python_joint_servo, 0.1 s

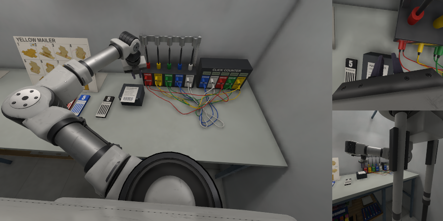R joints -69 100 90 96 94 77 130, 802 202 128, 29 10 -95, 35 -94 1, 23. Torso joints 602. Base. Head 4 54. Camera 243 5 584, 59 4 -81, 6 -100 0
arm.servo_j([-1.198, 1.737, 1.572, 1.684, 1.634, 1.337, 2.264])
arm.gripper.move(0.023)
torso.move(0.602)
base.move(0.000, 0.000, 0.000)
head.move(0.063, 0.944)

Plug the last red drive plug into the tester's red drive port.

arm.servo_j([-1.195, 1.760, 1.593, 1.633, 1.603, 1.412, 2.053])
arm.gripper.move(0.046)
head.move(0.060, 0.942)
